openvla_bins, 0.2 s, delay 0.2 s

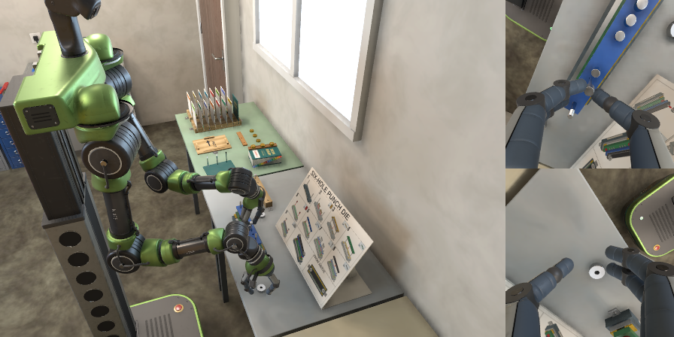R 25 394 1256, 2 82 57, -97 -11 20, 38, tips 0 -28 145, 12 27 146, -12 27 146. L -1 202 1446, -4 83 56, 71 -36 60, 16, tips 0 11 145, 12 -12 145, -12 -32 147. Base. Camera 1935, -2 -82 -57

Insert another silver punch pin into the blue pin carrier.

128 128 128 128 128 128 77 128 128 128 128 128 128 128 128 128 128 133 132 128 128 128 1 128 128 128 128 128 128 128 128 128 128 128 128
